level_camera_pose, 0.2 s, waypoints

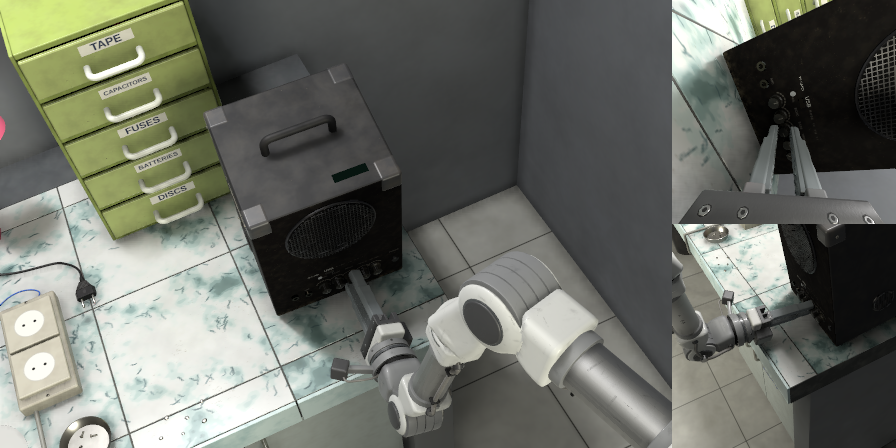R -113 1137 737, -35 8 93, 33 -92 20, 17. Camera 1192, -10 79 60, 99 12 0
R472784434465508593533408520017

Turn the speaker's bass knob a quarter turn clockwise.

R472785434466509594533408521028
